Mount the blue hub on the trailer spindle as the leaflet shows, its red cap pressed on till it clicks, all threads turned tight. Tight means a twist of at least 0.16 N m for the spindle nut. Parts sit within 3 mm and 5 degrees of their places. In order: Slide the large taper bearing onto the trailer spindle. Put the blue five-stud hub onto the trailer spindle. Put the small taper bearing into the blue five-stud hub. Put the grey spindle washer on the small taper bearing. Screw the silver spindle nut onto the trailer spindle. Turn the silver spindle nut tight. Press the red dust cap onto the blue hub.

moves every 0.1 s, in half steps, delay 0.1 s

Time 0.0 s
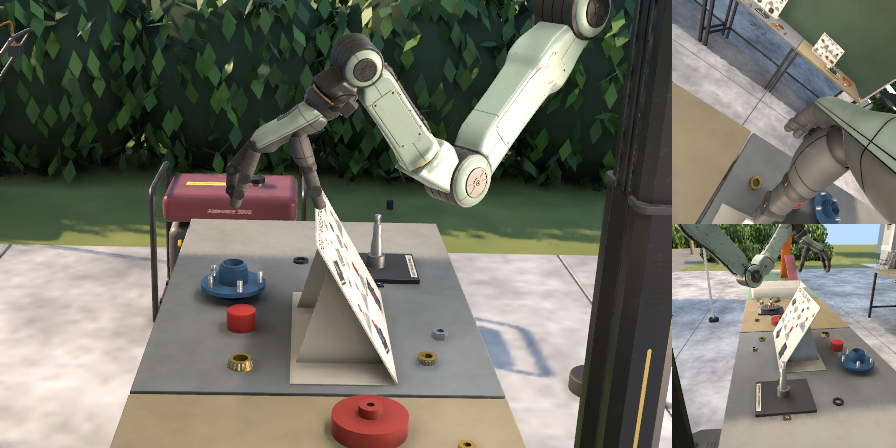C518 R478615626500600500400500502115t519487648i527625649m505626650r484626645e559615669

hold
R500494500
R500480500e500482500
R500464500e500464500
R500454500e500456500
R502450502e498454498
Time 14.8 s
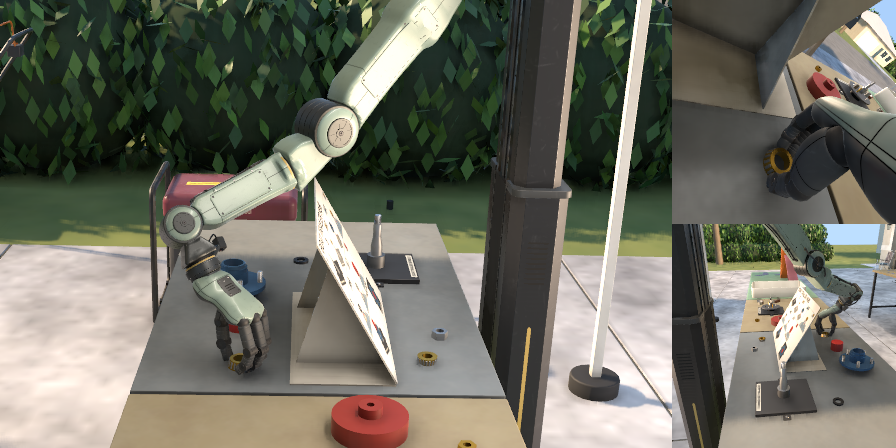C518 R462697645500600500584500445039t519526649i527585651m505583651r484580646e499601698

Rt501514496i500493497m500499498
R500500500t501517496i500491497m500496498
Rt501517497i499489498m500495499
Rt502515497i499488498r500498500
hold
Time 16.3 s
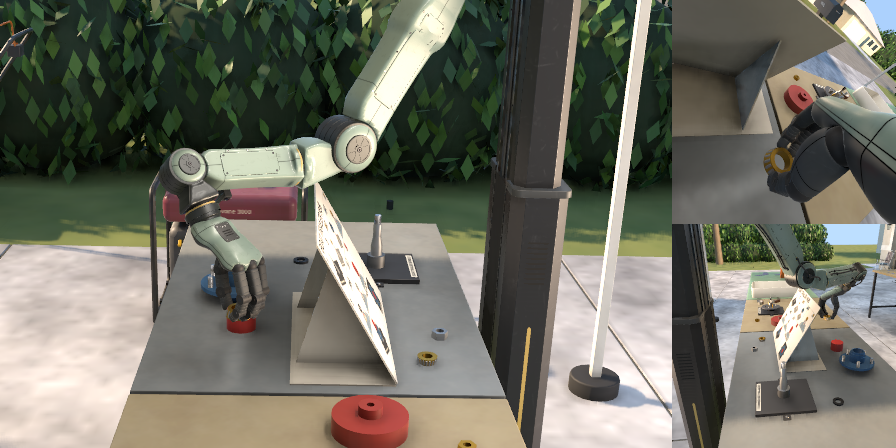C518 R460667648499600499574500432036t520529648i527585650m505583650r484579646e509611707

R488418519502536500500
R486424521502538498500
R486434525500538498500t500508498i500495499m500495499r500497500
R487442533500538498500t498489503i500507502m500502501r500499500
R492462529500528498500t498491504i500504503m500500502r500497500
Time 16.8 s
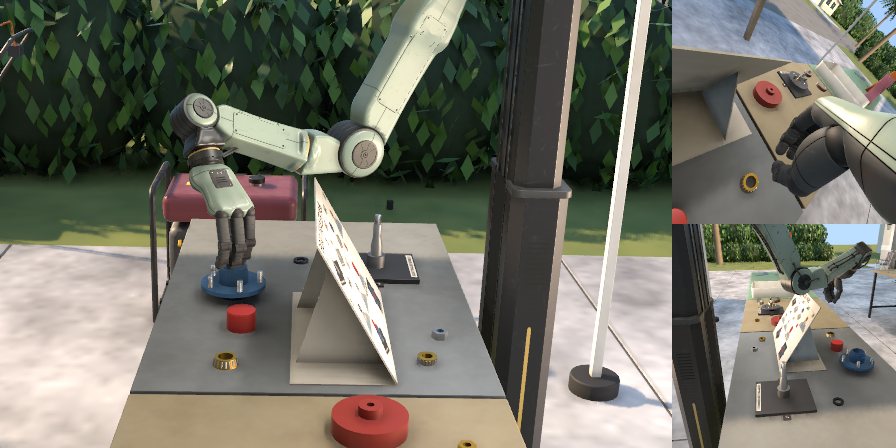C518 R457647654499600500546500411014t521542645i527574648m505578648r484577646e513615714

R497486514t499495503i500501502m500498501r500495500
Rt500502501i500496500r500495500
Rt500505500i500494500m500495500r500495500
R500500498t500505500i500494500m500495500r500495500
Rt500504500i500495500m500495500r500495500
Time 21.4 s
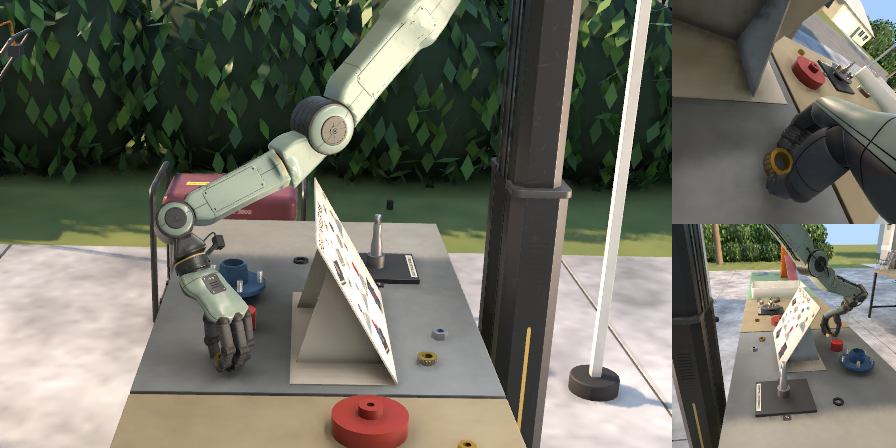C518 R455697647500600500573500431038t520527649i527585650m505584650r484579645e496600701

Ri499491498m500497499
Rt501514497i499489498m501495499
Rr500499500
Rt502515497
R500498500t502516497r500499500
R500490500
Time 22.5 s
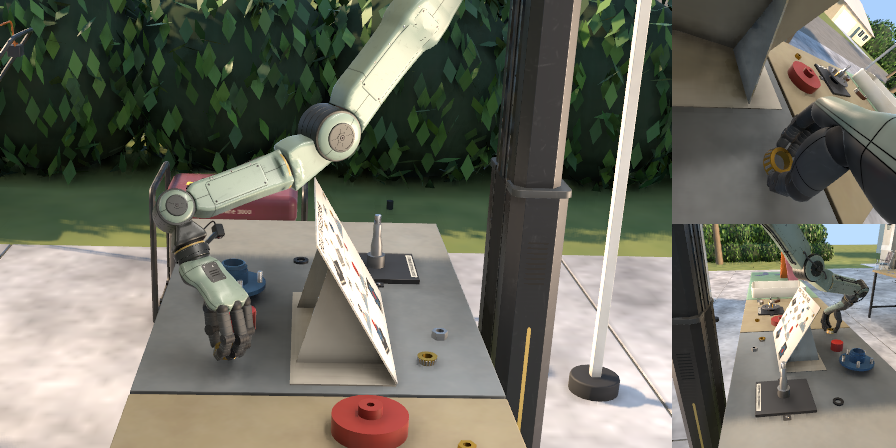C518 R455690647499600499573500431037t520528649i528585650m505583650r484578645e501605703

R500488500
hold
hold
hold
R496482502500504500500
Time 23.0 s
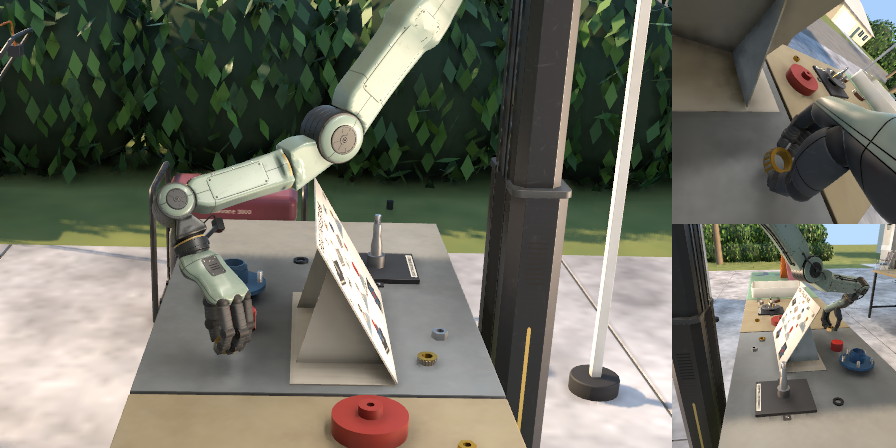C518 R455688647500600500572500431037t520528649i527585650m505583650r484578645e501605704

R492464505500508500500
R487444511500514500500
R483430516500520498500
R480418526500524498500
R481414536500530500500
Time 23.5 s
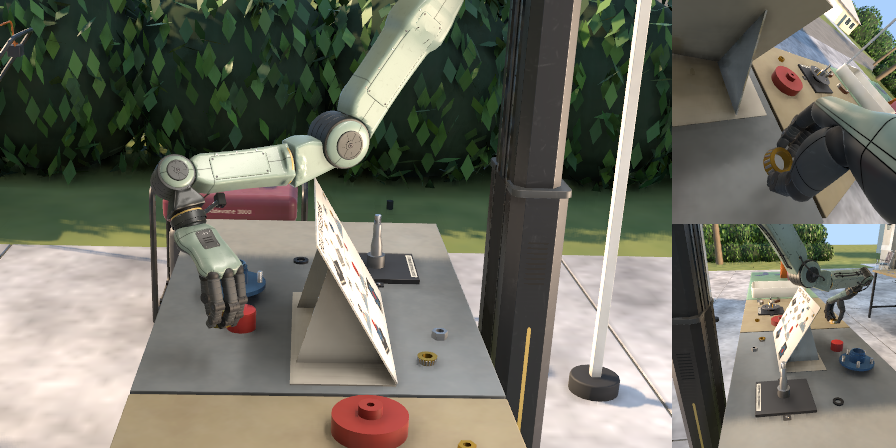C518 R451672650500600499561500421037t520528649i527585650m505583650r484578645e506610709

R482418546500534500500
R485424556500534500500
R487432563500536498500
R490444569500536498500
R492452575502536498500
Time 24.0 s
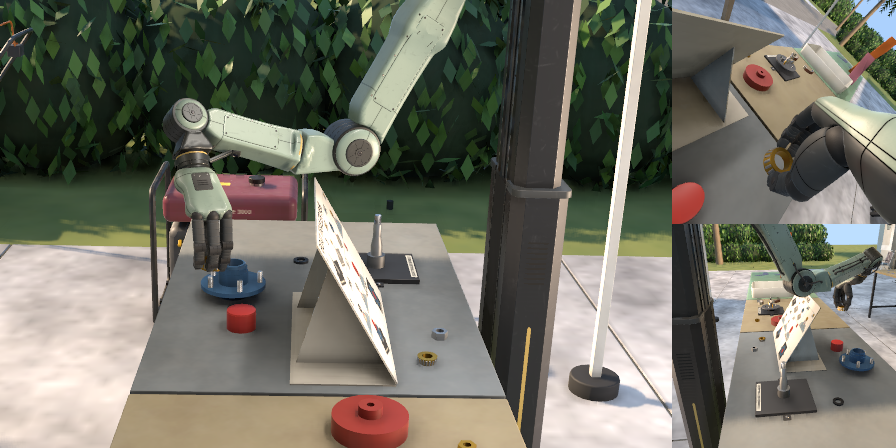C518 R447652666499600499531499405037t520528649i527585650m505583650r484578645e512616720

R495458579502536498500
R499466580500536500500
R505472580500536500500
R507476582502536500500
R509480584502534498500
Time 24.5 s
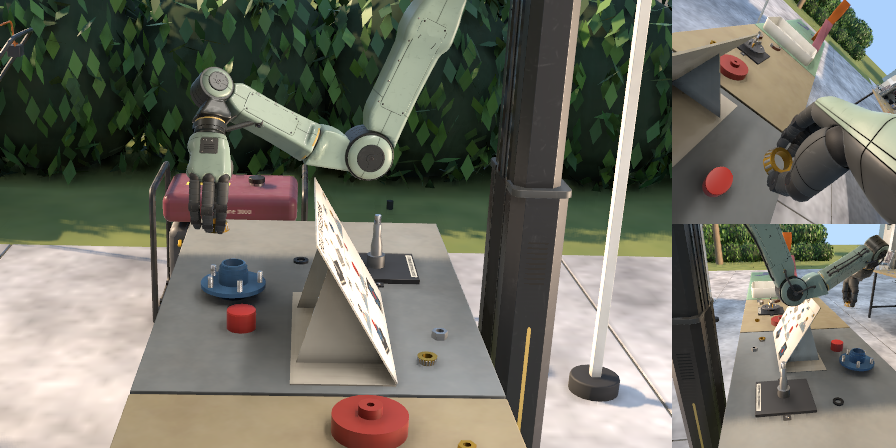C518 R448643688499600499497499400037t520528649i527585650m505583650r484578645e522621730

R515486585502534498500
R520492587502536500500
R522498588502536500500
R526502588502536498500
R530508590502536498500
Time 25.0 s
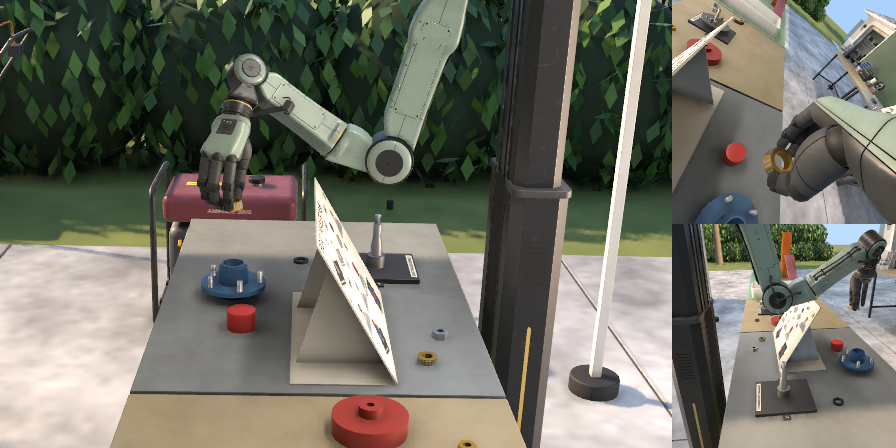C518 R453641713499600499463499407037t520528649i527585650m505583650r484578645e535625736

R532510590502534500500
R538512587502534500500
R544512585502536500500
R549514582502536498500
R555514580502536498500
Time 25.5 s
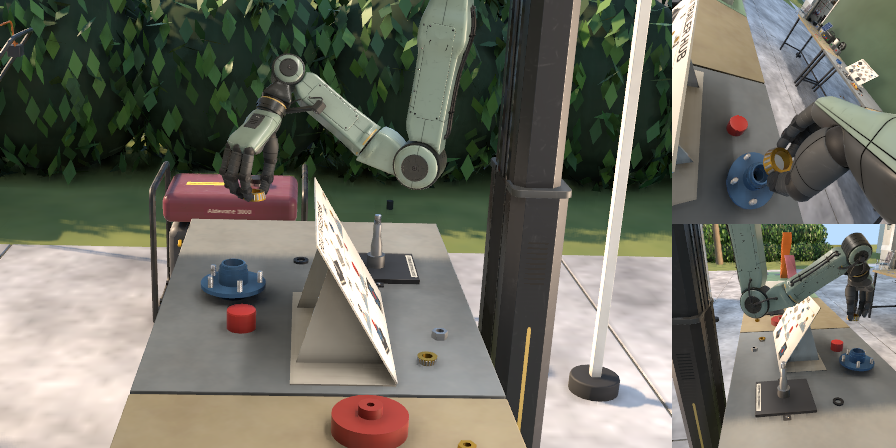C518 R465644736499600499434498425037t520528649i527585650m505583650r484578645e552627736

R561516577504536500500
R567516572504536500500
R570518568502534498500
R574518566502534498500
R573518560502532498500
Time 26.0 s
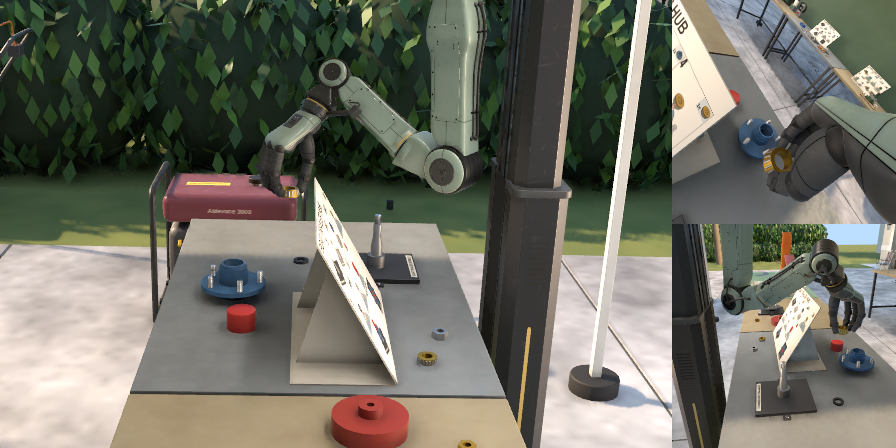C518 R484648756499600499413498452037t520528649i527585650m505583650r484578645e568626725

R573518554504530498500
R573518550504528498500
R570518544502528498500
R568518540502528496500
R567518536502526496500
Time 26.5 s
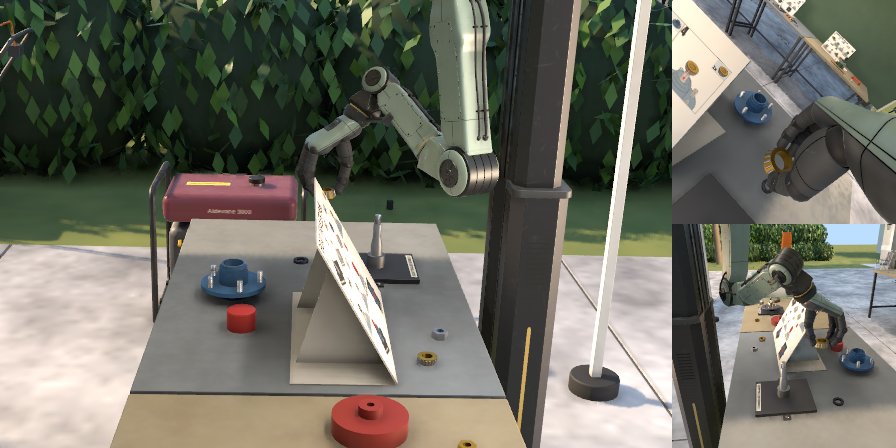C518 R503652769499600499403498478037t520528649i527585650m505583650r484578645e570623709

R567518532502526498500
R567518528502526498500
R566518522502524496500
R560518517502522496500
R545516510502516496500
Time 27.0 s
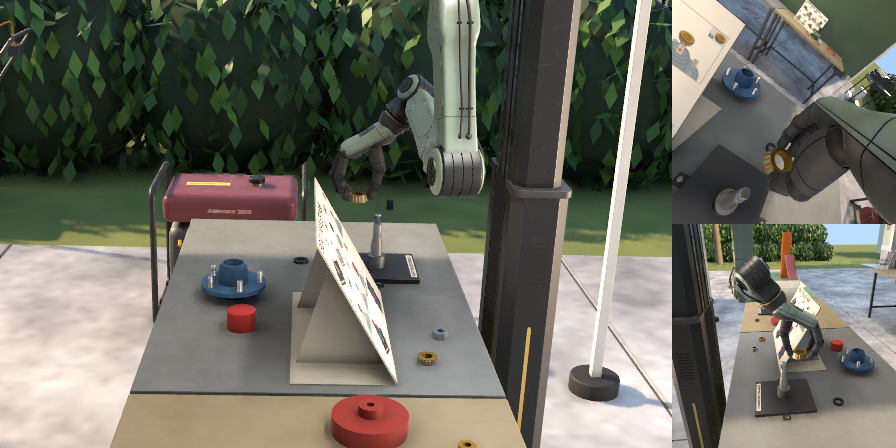C518 R521657776499600500400499502037t520528649i527585650m505583650r484578645e560620697

R531510505502510498500t503517496m500494498
R514506503500506498500
hold
hold
hold
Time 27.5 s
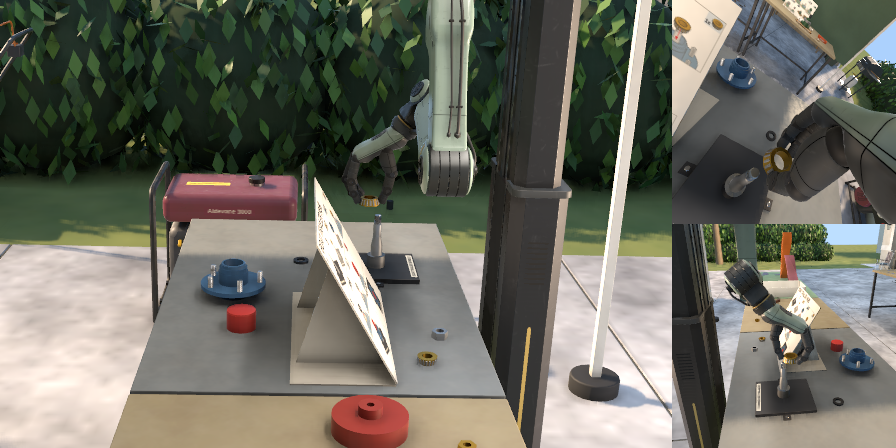C518 R525658776500600500400500507036t521528649i527585650m505582650r484578645e557620696

R513502487502498500500
R526510474504498500500
R524528474504500500500
R518546478
R511556489
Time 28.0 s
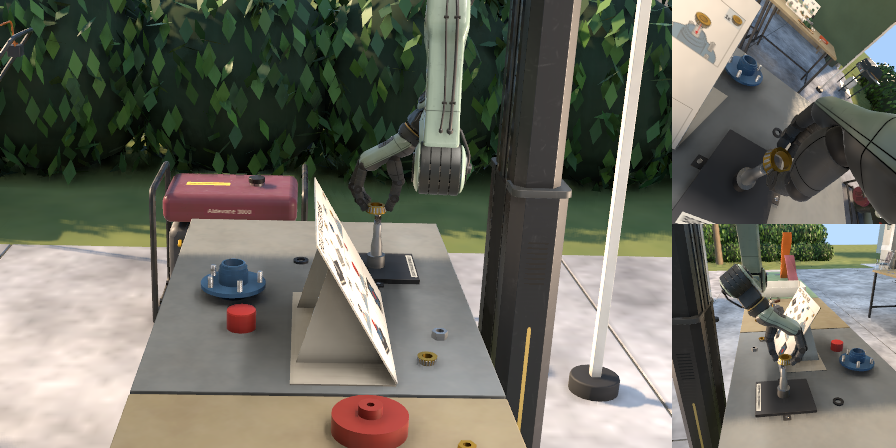C518 R530664771500600502400499506036t521528649i527585650m505582650r484578645e552616688

R504558500
R500556500
R500552498t501518496m501495498
R500544498502500500500
R500538500
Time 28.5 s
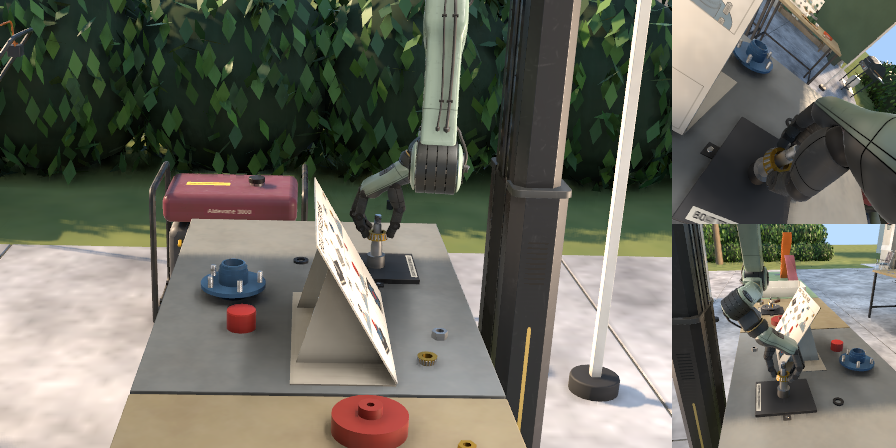C518 R531679771500600502400500506036t521528649i527585650m505582650r484578645e551616688

R500534500
R500528500
R500522500
R500516500
R502508500
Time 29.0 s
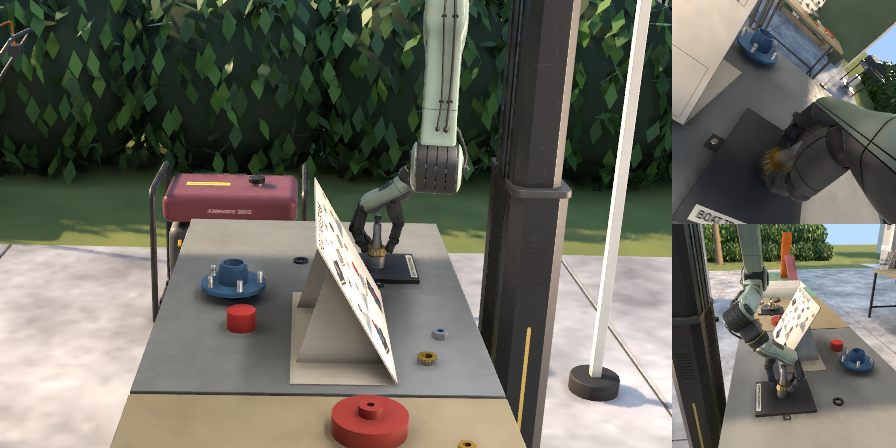C518 R530687771500600503400500506036t521528649i527585650m505583650r484578645e551616688

hold
hold
R500500500t500513497i500490498m500496499
Rt500504499i500497499m500499499
R500498500t500499500i500501500m500501500
R500494500
